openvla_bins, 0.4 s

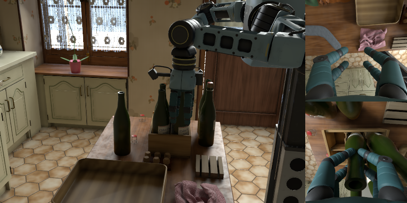R 129 -28 1480, -3 94 34, -7 34 -94, 4, tips 20 -9 129, 19 11 130, -19 10 130, -19 -12 130. L 78 40 866, -1 94 34, 20 -33 92, 33, tips 18 24 131, 19 -24 131, -19 -25 131, -19 25 131. Base. Camera 724, 1 -94 -34

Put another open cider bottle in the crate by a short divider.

128 130 129 128 128 128 0 128 128 128 128 128 128 128 128 128 128 128 128 128 128 128 128 128 128 74 128 128 128 128 128 128 128 128 128 128 128 128 128 128 128
